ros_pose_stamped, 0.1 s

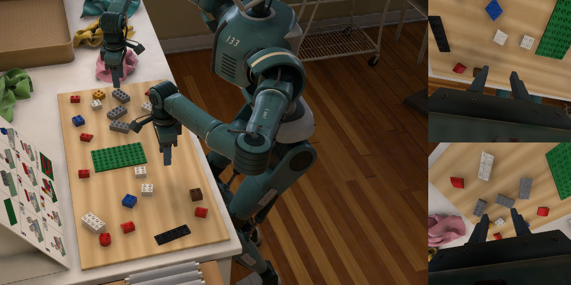R 437 -140 952, -1 -2 -100, 35 94 -2, 46. L 363 238 938, 1 0 -100, 0 -100 0, 46. Base. Camera 584 1429 2035, -22 -72 -66, -96 27 3
right_pose: {position: {x: 0.4367, y: -0.1398, z: 0.9518}, orientation: {x: -0.177, y: -0.984, z: 0.009, w: 0.005}}
right_gripper: {position: 0.0455}
left_pose: {position: {x: 0.3632, y: 0.2384, z: 0.9382}, orientation: {x: -1.000, y: 0.000, z: -0.005, w: 0.000}}
left_gripper: {position: 0.0455}
base: {forward: 0.0000, left: 0.0000, turn_left: 0.000}

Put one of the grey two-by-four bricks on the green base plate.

right_pose: {position: {x: 0.4465, y: -0.0947, z: 0.9081}, orientation: {x: -0.237, y: -0.971, z: 0.005, w: -0.001}}
left_pose: {position: {x: 0.3244, y: 0.2718, z: 0.9012}, orientation: {x: -1.000, y: 0.004, z: 0.001, w: -0.002}}
